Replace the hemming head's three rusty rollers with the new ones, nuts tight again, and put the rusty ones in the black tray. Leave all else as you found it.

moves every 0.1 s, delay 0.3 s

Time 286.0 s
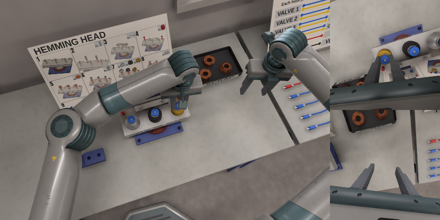C568 R581694349500600500600500496066e631645283 L514703339500600500401500486026e440650298

L499499499501502500516
hold
hold
hold
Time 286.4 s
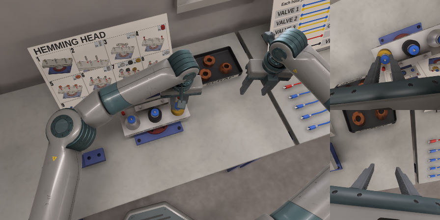C568 R581694349500600500600500496066e631645283 L514703339500600500401500489026e440650298

hold
L499493498
L499486498
L498476496500497500500e503480497
L497470493500492500538e502470496
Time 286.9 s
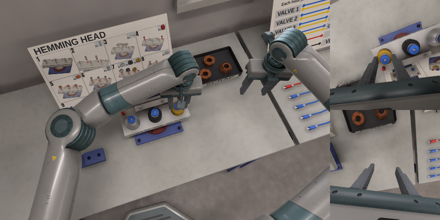C568 R581694349500600500600500496066e631645283 L514703339500600501400500491042e440650298

L494465487500486500500e495469495
L491464480500482500500e489470495
L489466474500480500500e485469494
L487468471500479500500e482468493
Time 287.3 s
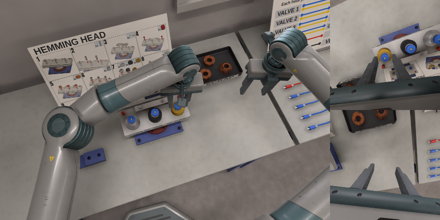C568 R581694349500600500600500496066e631646283 L514697338500600501401500487057e440644297

L487471471499480500500e483473493
L488473472499481499500
L490478476499484499500
L492484481499488500500
